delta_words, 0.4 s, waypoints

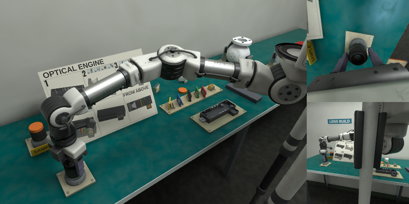R -226 590 434, 0 100 0, 85 0 -52, 59. Base. Camera 657, 3 60 80, 100 -5 0

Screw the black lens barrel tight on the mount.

R right 0 ccw 48 B500500500
